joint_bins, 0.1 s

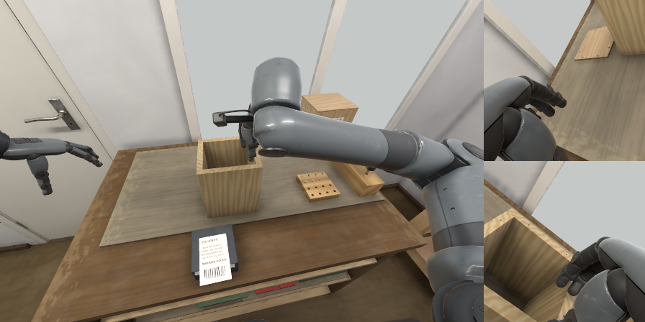R joints 64 59 -45 137 59 -100 78, 494 -80 278, 0 -1 -100, 100 3 0, 40, tips 17 18 123, 26 75 125, 6 75 125, -15 75 121. L joints 55 113 -55 114 125 -48 -27, 514 392 226, 1 0 -100, -79 62 -1, 96, tips 17 13 122, 29 -106 123, 6 -107 125, -18 -107 121. Torso joints 636. Base. Head -8 43. Camera 133 -11 576, 73 -10 -68, -14 -99 0

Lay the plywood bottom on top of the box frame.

127 129 129 127 128 129 126 106 128 128 128 128 128 128 128 128 128 128 128 128 128 128 128 127 128 128 127 255 128 128 128 128 128 128 128 128 128 128 128 128 128 128 128 128 128 128
